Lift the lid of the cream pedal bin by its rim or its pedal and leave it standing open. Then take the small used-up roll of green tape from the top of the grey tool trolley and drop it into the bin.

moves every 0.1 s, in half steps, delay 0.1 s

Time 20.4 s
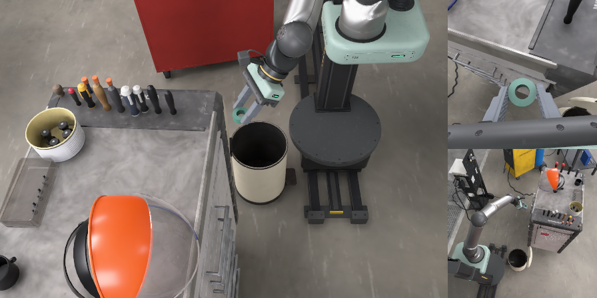C556 R490706413445580477466504594040e557618500

R529586560502506498500
R528588558502506498500
R526588557502506498500e493508487
R519588559502506498500
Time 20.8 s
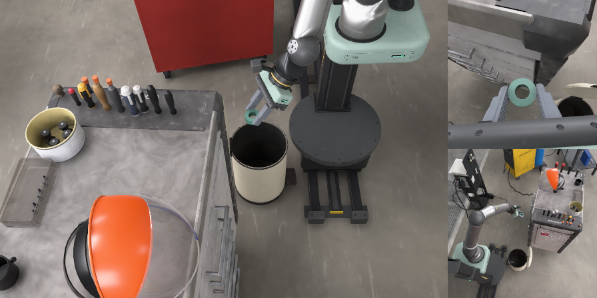C556 R497725426445581481471503596040e559618499

R515588558504504498500
R518590556504504498500
R515590558504506498500
R513590558e453534472
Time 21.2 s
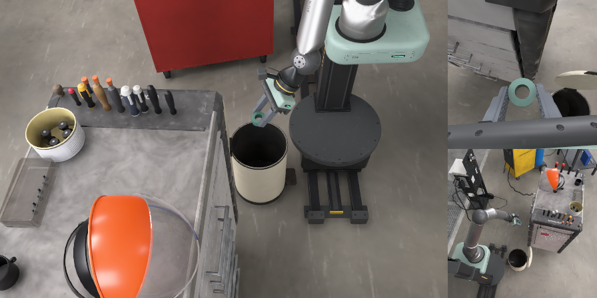C556 R501745439445582485474501597040e556622493

R512590556504504498500e440542477
R510590555504504498500
R509590557504504500500
R509590557504504500500
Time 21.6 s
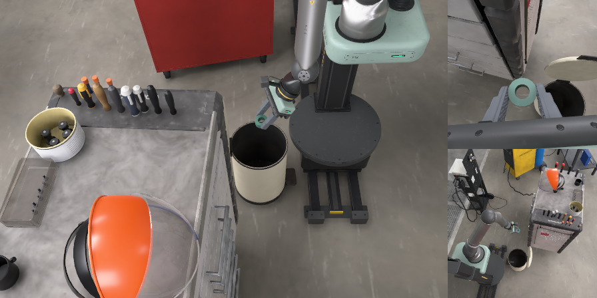C556 R503766452446583489478498597040e544631487

R510592555504502498500
R508592555506502499500
R506592555506502501500
R506592555506502501500
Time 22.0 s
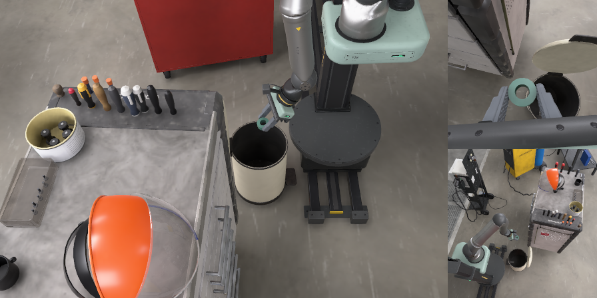C556 R505786465446584494480494598040e528648482

R504592555506502499500
R504592555506502499500
R504594553506502499500e456604501
R502594551508502501500e461602504
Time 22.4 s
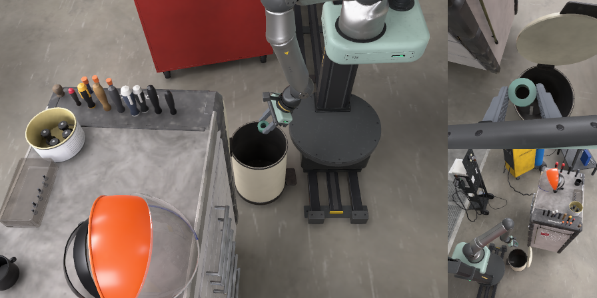C556 R506807477446584499481490598040e516670480

R502594549508502501500
R501594546508500499500
R499596546508500499500
R499598544508502499500
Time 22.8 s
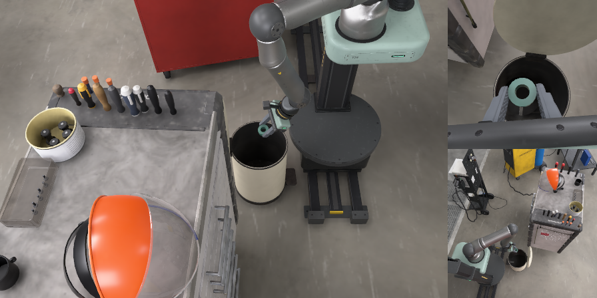C556 R506829488446584504482484597040e510693480

R498598538508500499500
R494600534508500499500e505598509
R493602527508500499500e509596513
R492592521508500499500
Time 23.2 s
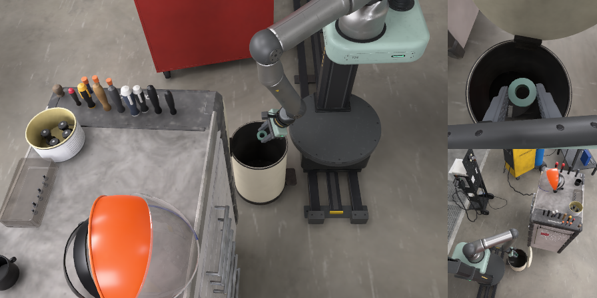C556 R505851497446584510482477596040e510716481

R493572511506500499500
R496546504504500498500
R498520502
hold
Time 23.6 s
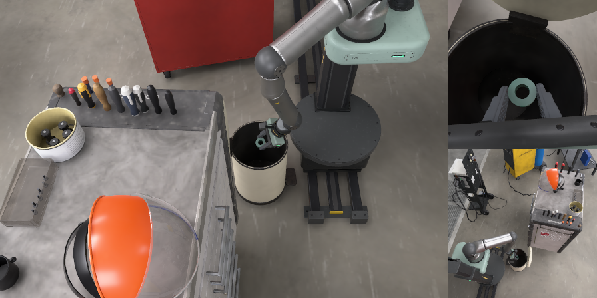C556 R503868500447584514482473595040e513731482

hold
hold
R500498500500500500527
hold
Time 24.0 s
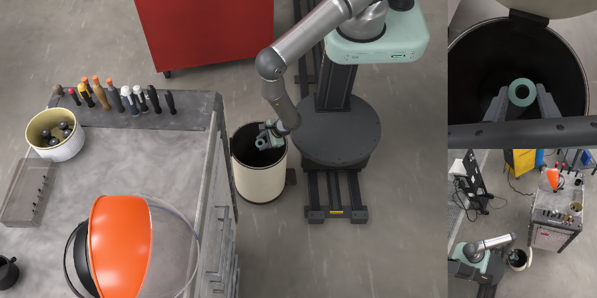C556 R503868500447584514482473595041e513731482

hold
hold
R500486498500500500540
R502458498500500500540
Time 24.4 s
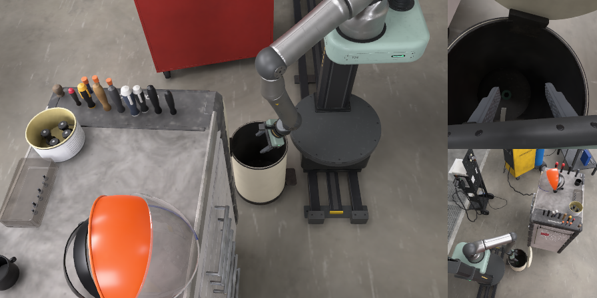C556 R503868500447584514482473595081e513731482

R506432499500500500513
R512418497e485426494
R519414494
R523416495
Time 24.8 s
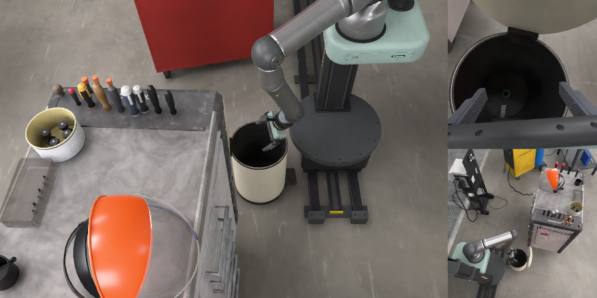C556 R505854500447584514482473595109e511719481

R525416493
R527418491
R527426491e505436495
R525442493e504448496
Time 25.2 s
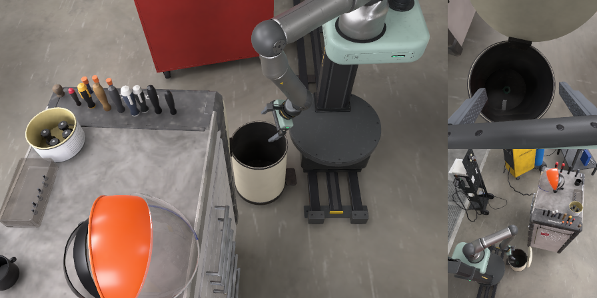C556 R510835498447584514482473595109e511702477

R515464496e507470495
R506486499e505488495
R502498500
hold
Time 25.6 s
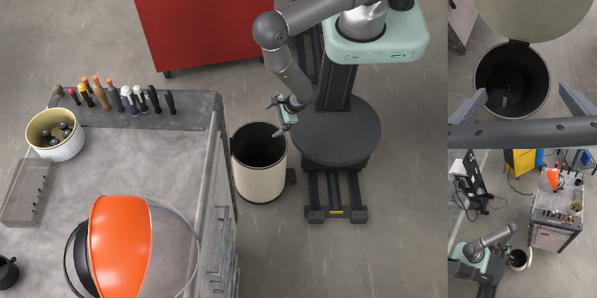C556 R514827497447584514482473595109e512694477

hold
hold
hold
hold
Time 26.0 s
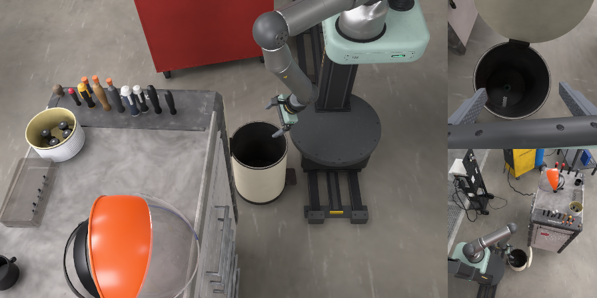C556 R514827497447584514482473595109e512694476

hold
hold
hold
hold
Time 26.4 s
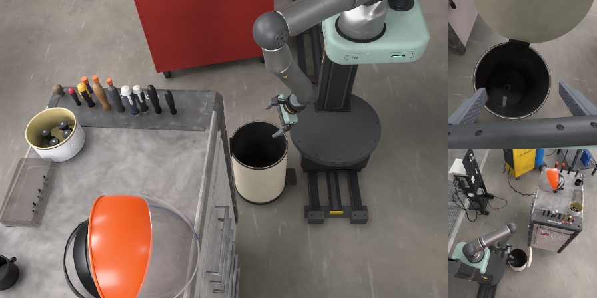C556 R514827497447584514482473595109e512694476

done
